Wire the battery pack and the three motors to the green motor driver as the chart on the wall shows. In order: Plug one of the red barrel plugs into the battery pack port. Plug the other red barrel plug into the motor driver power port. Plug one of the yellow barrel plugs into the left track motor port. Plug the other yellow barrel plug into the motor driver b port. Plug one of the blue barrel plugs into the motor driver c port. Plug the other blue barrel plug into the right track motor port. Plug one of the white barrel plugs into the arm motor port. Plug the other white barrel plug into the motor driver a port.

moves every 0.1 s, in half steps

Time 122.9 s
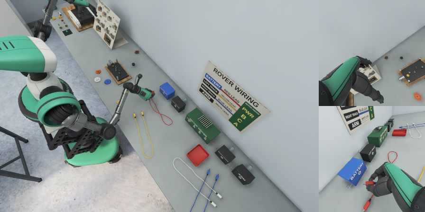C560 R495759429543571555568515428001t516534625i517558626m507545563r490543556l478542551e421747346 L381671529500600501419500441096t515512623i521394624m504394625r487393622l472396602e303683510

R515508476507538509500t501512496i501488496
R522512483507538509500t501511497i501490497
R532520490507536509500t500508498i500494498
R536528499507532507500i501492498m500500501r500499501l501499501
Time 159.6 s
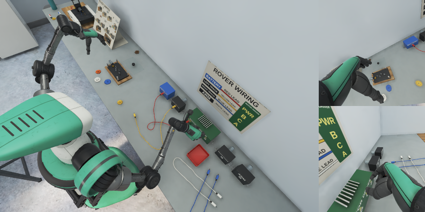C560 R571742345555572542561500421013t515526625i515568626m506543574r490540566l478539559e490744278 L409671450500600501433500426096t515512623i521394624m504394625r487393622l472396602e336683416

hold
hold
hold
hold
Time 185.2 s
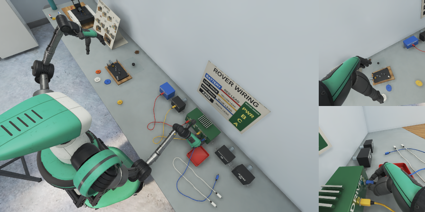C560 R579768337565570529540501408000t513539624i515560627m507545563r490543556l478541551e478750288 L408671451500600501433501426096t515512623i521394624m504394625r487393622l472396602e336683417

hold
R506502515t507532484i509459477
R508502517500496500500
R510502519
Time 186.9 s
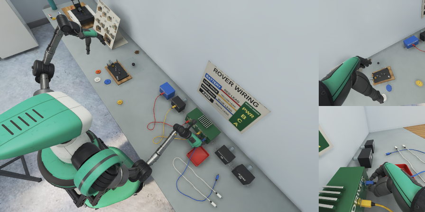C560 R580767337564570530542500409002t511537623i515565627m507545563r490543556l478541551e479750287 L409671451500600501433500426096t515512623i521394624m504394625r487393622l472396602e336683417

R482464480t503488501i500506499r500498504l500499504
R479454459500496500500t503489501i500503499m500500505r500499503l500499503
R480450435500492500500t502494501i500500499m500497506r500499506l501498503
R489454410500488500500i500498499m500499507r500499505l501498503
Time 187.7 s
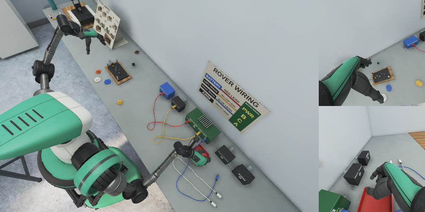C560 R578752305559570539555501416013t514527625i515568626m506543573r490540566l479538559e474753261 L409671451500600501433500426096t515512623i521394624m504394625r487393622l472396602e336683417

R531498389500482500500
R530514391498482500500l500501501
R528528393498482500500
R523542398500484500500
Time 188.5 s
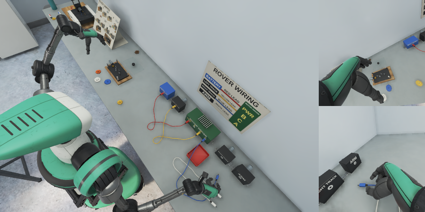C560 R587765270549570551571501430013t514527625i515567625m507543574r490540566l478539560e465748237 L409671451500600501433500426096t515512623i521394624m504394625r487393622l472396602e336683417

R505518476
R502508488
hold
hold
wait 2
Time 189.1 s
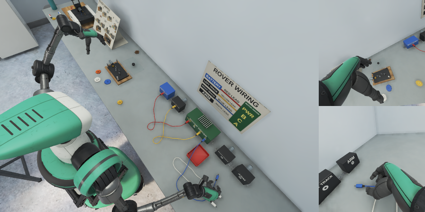C560 R587766267549570551572501430013t514527625i515567625m507543574r490540566l478539560e464747235 L409671451500600501433500426096t515512623i521394624m504394625r487393622l472396602e336683417

R507504507
R514508514
R529516528
R539522539500498500500
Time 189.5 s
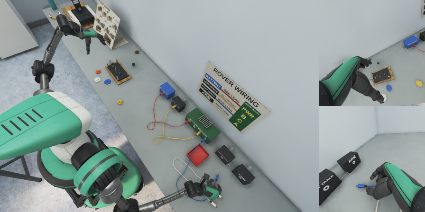C560 R590768270549571551572501430013t514527625i515567625m507543574r490540566l478539560e467747238 L409671451500600501433500426096t515512623i521394624m504394625r487393622l472396602e336683417

R540530537
R529534528
R514534514e512502514
R503528504
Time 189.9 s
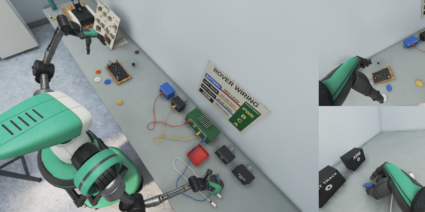C560 R596775276548571552572501431013t514527625i515567625m507543574r490540566l478539560e473748243 L409671451500600501433500426096t515512623i521394624m504394625r487393622l472396602e336683417

R500518500
R498512500
R500508500l501500500
R500508500
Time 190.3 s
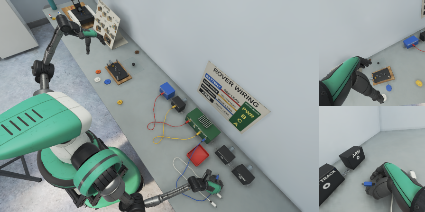C560 R596776276549570552572501431013t516527625i515567625m507543574r490540566l479539560e473748244 L408671451500600501433500426096t515512623i521394624m504394625r487393622l472396602e336683417

hold
hold
R500504502t499503500i500497500
R498502502t499505500i500495500
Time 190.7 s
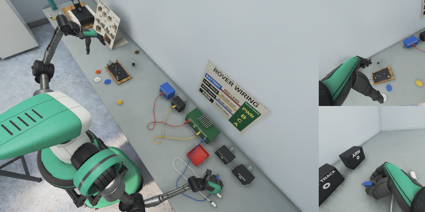C560 R596776276549570552572501431013t516527625i515567625m507543574r490540566l479539560e473748244 L408671451500600501433500426096t515512623i521394624m504394625r487393622l472396602e336683417

Rt499505500i500494500
R500502502t499505500i500494500
Rt499505500i501494500
Rt499505500i501494500
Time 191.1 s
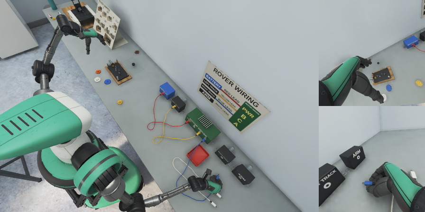C560 R596776277548571552572501431003t516533625i516560626m507543574r490540566l479539560e473748244 L409671451500600501433500426096t515512623i521394624m504394625r487393622l472396602e336683417

Rt499502500i500497500
Rt500507498i501493498m500500499r500500499l500500499
Rt500513496i502487496m500500497r500500497l500500497
Rt501516495i503485495
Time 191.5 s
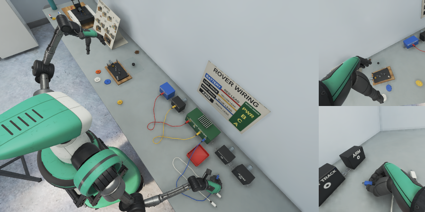C560 R596776277548571552572501431001t516534625i516558626m507543573r490540565l479539559e473748244 L409671451500600501433500426096t515512623i521394624m504394625r487393622l472396602e336683417

Rm500500497r500500497l501500497
Rm500500497r500500497
R500498500t500515495m500500497r500500497l501500498
R500492502m500500497r500500497l500500498
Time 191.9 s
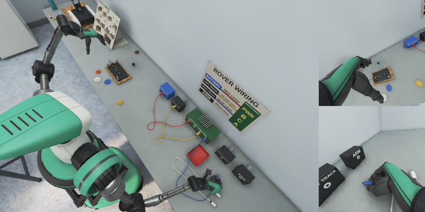C560 R596777277548571552572501431001t516535625i517557626m507543569r490540562l479539556e473748244 L409671451500600501433500426096t515512623i521394624m504394625r487393622l472396602e336683417

R501482510500502500500t500513496i501487495m500500497r500500497l500500498
R500474518500506500500t500509498i500491497m500500497l500500498
R495474536500516500500t500508498i500492498m500501498r500501499l500501499
R494478550500526500500
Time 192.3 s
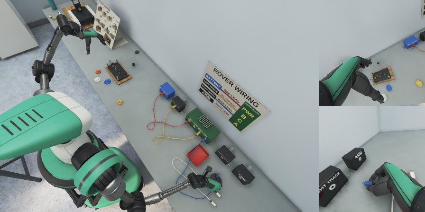C560 R596773280551571549569501428001t515534625i516558626m507544565r490540559l479540553e473749247 L409671451500600501433500426096t515512623i521394624m504394625r487393622l472396602e336683417

R492482561500534500500i502491497r499502500
R492486565500538500500t501510497i502489496e514516582
R494488564500536500500t501511497i502489496r500501499l500501499
R498488558500532500500t502513496i502488496m500500499r500501498
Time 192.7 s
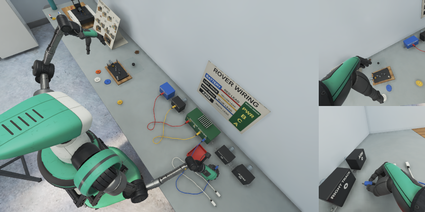C560 R594770292561571536550501413001t515534625i516557626m507544565r490542558l479541553e475753263 L409671451500600501433500426096t515512623i521394624m504394625r487393622l472396602e336683417

R504492547500524500500t501511496i501489496m500500498l500501499
R510494534500514500500t501510497i501490497
R510498517t501508498i501492498m499500500
R509498509m500500502r500500501l501499501
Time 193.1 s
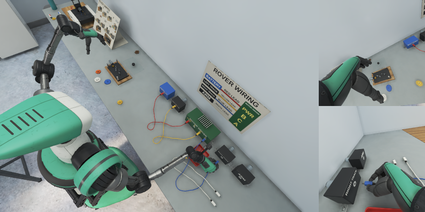C560 R596768299564571528539501408002t515534625i516558626m506544564r490542557l478542552e479752272 L409671451500600501433500426096t515512623i521394624m504394625r487393622l472396602e336683417

hold
Rr500500502
hold
hold
hold
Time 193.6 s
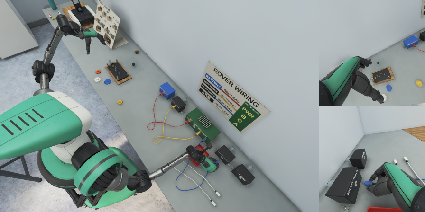C560 R596769300564571529540501408002t515534625i516558627m507545565r490542559l479541553e479751273 L409671451500600501433500426096t515512623i521394624m504394625r487393622l472396602e336683417

R507498505498494500500
R515496510498490502500
R519496512498490502500
R517498512
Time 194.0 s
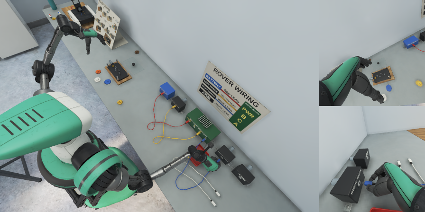C560 R599768301562572531544500410002t515534625i516558627m507545565r490542559l479541553e481750273 L409671451500600501433500426096t515512623i521394624m504394625r487393622l472396602e336683417

R515500512
R513498510
R509498507
R507500507
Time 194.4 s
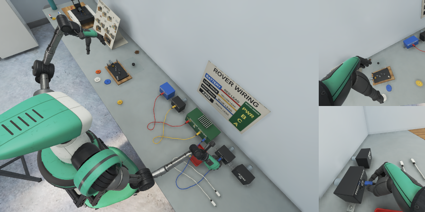C560 R601768303562572531544500410001t515534625i516558627m507545565r490542559l479541553e483749275 L409671451500600501433500426096t515512623i521394624m504394625r487393622l472396602e336683417

R505500507i501491497m500500501l500500501
Rt502510497i502490496r500500499
R501502504t503511497i502488496m500500499l500500499
Rt503512497i502487496m500500498r500500498l500501498
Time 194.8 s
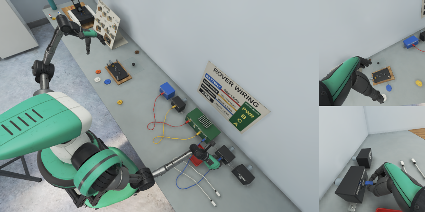C560 R601768304562572531544500410001t514535625i516558626m507545566r490542558l478541553e484748275 L409671451500600501433500426096t515512623i521394624m504394625r487393622l472396602e336683417

Rt503513496i502486495m500500497r500501498
Rt504514496i503485495
hold
Rr500500499
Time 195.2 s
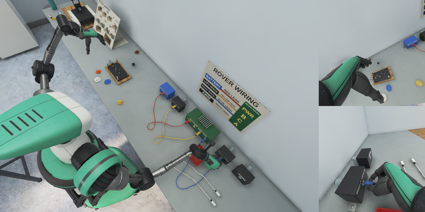C560 R601768304562572531544500410001t514536625i517558626m507545563r490543557l478542551e484748276 L409671451500600501433500426096t515512623i521394624m504394625r487393622l472396602e336683417

hold
Rt505522491i504476489m500500501r499500500
Rt506533484i506465481
R503500506502502500500t507536482i508463479
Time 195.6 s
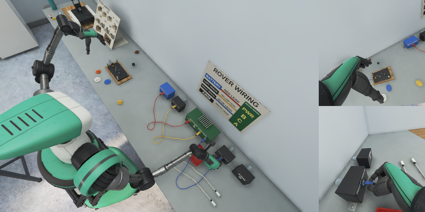C560 R601768304562572531544500410000t514536624i516557626m507545564r489543557l478542551e484748276 L409671451500600501433500426096t515512623i521394624m504394625r487393622l472396602e336683417

R503500510502504500500m500500499
R502502516500504500500r500500499
R504502519500504500500
R506502517
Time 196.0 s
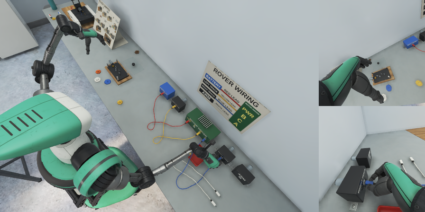C560 R601768305563572529541501409000t514537624i516558626m507545563r490543556l478542551e484748278 L409671451500600501433501426096t515512623i521394624m504394625r487393622l472396602e336683417

hold
hold
hold
R510502515500494498500
R512502518500492498500
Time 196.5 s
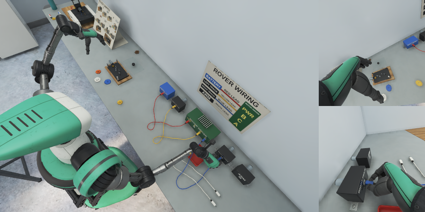C560 R602768305563572529541500409000t514537624i516558626m507545563r490543556l478542551e485748278 L408671451500600501433501426096t515512623i521394624m504394625r487393622l472396602e336683417

R514502518
R514504518502496500500
R512504520t510533484
R510506519
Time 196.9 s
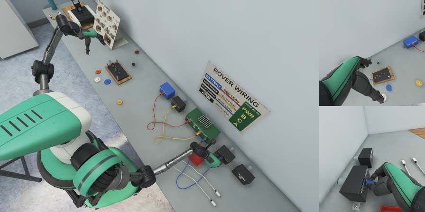C560 R603768307563572530543500410000t512539623i515560627m507545563r490543556l478542551e486747279 L408671451500600501433501426096t515512623i521394624m504394625r487393622l472396602e336683417

hold
Rt511530485
Rt507532483
hold
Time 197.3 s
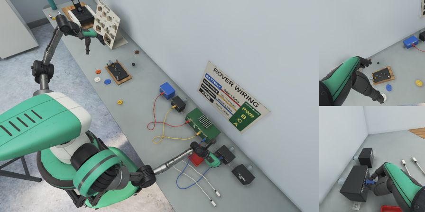C560 R603768307563572530543500410000t511540623i515561627m507545563r490543556l478542551e486747279 L408671450500600501433501426096t515512623i521394624m504394625r487393622l472396602e336683417

hold
R502504502t505516494i504477492
R499502492t501499501i500499500
R499502492t501498501i500500499
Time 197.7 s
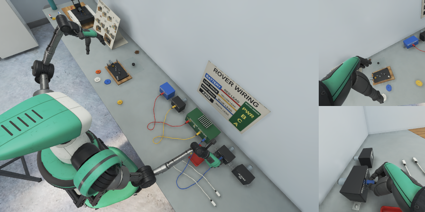C560 R603768306563572531544501410000t511540623i515562627m507545563r490543556l478542551e485747278 L408671451500600501433500426096t515512623i521394624m504394625r487393622l472396602e336683416

R499500494t501498500i500501500
R497496496t501498499i500501499
R493488493i499502500
R485474488500502500500t501491500i499506499m500500503r500499502l500499501e496504485
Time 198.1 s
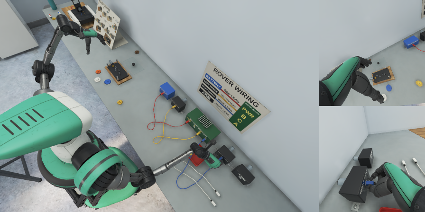C560 R603767306562572531544501410002t511536623i515563627m507545563r490543556l478542551e485748277 L409671451500600501433500426096t515512623i521394624m504394625r487393622l472396602e336683417

R476462481500506500500t503488501i500505499m500499504r500498506l501497503
R470454468500518500500t503492501i500502499m499499508r500499505l501498505
R467458457500530500500l500499503
R472466454500538500500i500499500m500501504r500500502l500500502
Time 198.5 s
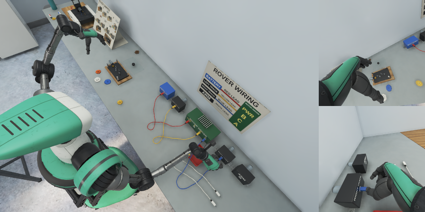C560 R597759299566572524534501406014t514526624i515568626m506543570r490541561l478539556e483749275 L409671451500600501433500426096t515512623i521394624m504394625r487393622l472396602e336683417

R475478456500540500500t501501500m500500502r500500502l500500502
R477486457500542500500m500500502r500500502
R477492457500544500500m500500502r500500502l501500502
R477496457500544500500i500499500m500500502r500500502l501500502
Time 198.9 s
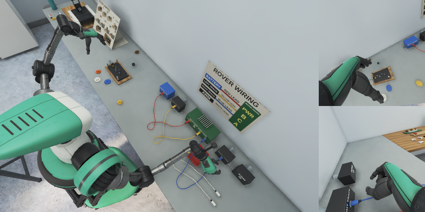C560 R593756291569572508510501401013t515527624i515568626m506543573r490541564l478539557e483749279 L409671451500600501433500426096t515512623i521394624m504394625r487393622l472396602e336683417

R477504457500544500500e512490514
R479512457498542500500r500499501
R479516457498542500500
R479520457500542500500
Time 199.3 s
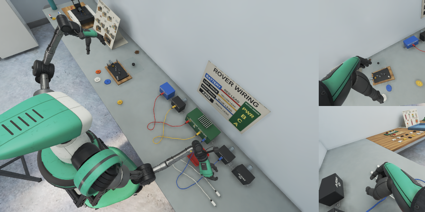C560 R588758280568571484477500403013t515527624i515567626m506543574r490540566l479539559e485747282 L409671451500600501433500426096t515512623i521394624m504394625r487393622l472396602e336683417

R479524457500542500500
R481528457500542500500
R483528459500540500500
R485526464500534502500
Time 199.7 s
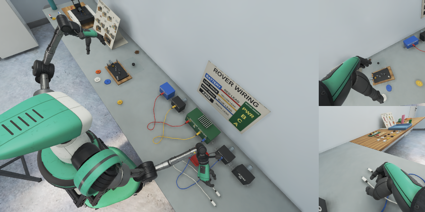C560 R584763271561571466450500413013t515527624i515567626m506543574r490540566l479539559e488744284 L409671451500600501433500426096t515512623i521394624m504394625r487393622l472396602e336683417

R486522470500528500500e509486521
R490516481500520500500e505490525
R493510489500512500500e503492521
hold
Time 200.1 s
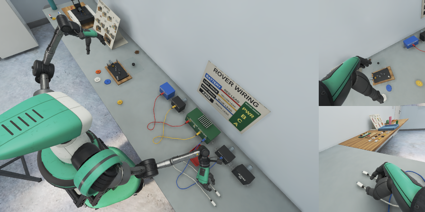C560 R581766266555571457438500422013t515527624i515567626m506543574r490540566l479539559e489742288 L409671451500600501433500426096t515512623i521394624m504394625r487393622l472396602e336683417

hold
hold
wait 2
R509502493500502500500
R518508486500506500500
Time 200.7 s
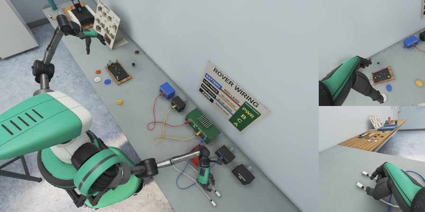C560 R582767266555571456437500422013t515527624i515567626m506543574r490540566l479539559e490742288 L409671451500600501433500426096t515512623i521394624m504394625r487393622l472396602e336683417

R534514474500510500500
R545520465500512500500
R545528465500512500500
R534534474502510500500
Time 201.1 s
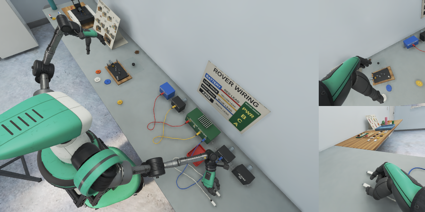C560 R589771260551571451431499427013t515527624i515567626m506543574r490540566l479539559e500731288 L409671451500600501433500426096t515512623i521394624m504394625r487393622l472396602e336683417

R518534486
R507528495
R500522500
R500512500
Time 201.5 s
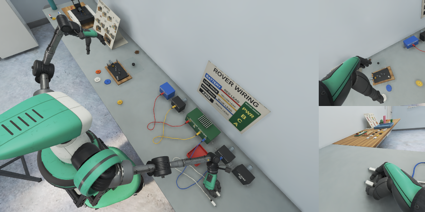C560 R591777258550571451430500429013t515527624i515567626m506543574r490540566l479539559e506722287 L409671451500600501433500426096t515512623i521394624m504394625r487393622l472396602e336683417

hold
hold
hold
R500504502t499504501i500495500
R500502502
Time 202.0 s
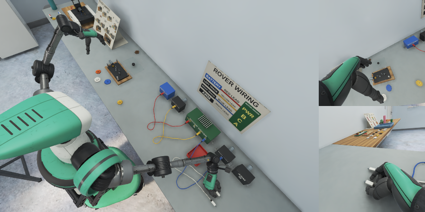C560 R591777258550571451430500429012t516528624i515567626m506543574r490540566l479539559e506721287 L408671451500600501433500426096t515512623i521394624m504394625r487393622l472396602e336683417

R500502502t499505500i500493500
Rt499507500i500494500
Ri501494500
Rt499506499i501493499
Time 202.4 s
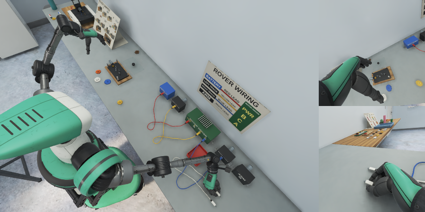C560 R592777258550571451430500429003t516533625i516560626m506543574r490540566l479539559e506722287 L409671451500600501433500426096t515512623i521394624m504394625r487393622l472396602e336683417

Rt499504498i501495498
Rt499509497i501492497m500500498r500500499l500500499
Rt500513495i502488495m500500497r500500497l501500497
Rt500514496i502488496m500500497
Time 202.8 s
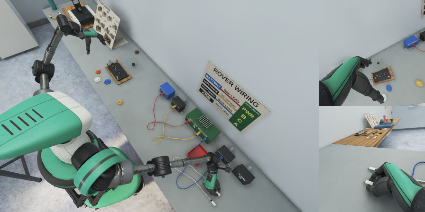C560 R592777258550572451430500429001t517534625i516558625m506543572r490540564l479539558e506722287 L409671451500600501433500426096t515512623i521394624m504394625r487393622l472396602e336683417

Rm500500497r500500497l501501497
R500500500m500500497r500500497
R502500500500496500500i501487496m500500497l500500498
R502498500500488500500m500500497r500500497l500500498
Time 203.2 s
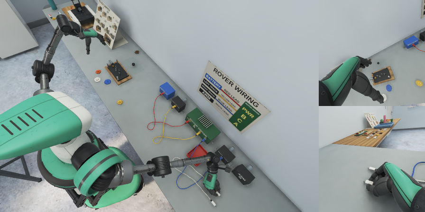C560 R592777258550572451430500428001t516535624i516558626m506543569r490540561l479540555e506722287 L409671451500600501433500426096t515512623i521394624m504394625r487393622l472396602e336683417

R504498502500478500500
R505496505500470500500m500500497r500501497l500501498
R509496505500466500500
R510496503498464500500i502487495m500500497r500501498l500501498
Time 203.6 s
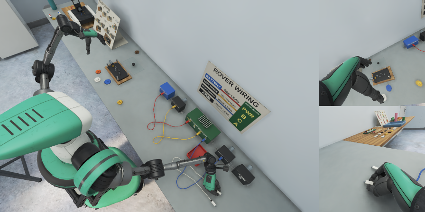C560 R593776259558572462445501417001t516535625i516558626m507544565r490541558l478540552e497736285 L409671451500600501433500426096t515512623i521394624m504394625r487393622l472396602e336683417

R510498503498462500500
R508498503500462498500t501511496i502488495m500501498r500501499l500501499
R508500503500462498500t501507498i502492498
R510502503500464500500t501506498i501494498m500501501r500501500l500500501
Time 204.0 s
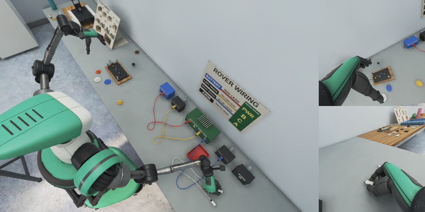C560 R596776261566571478468501405001t516535624i516558626m507545563r490542556l478542551e488745280 L409671451500600501433500426096t515512623i521394624m504394625r487393622l472396602e336683417

R512504504500464500500m500500502r500500501
R510504503500466500500m500500502r500500502l501499502
R506504503500474500500m500500502
R504502501500482498500
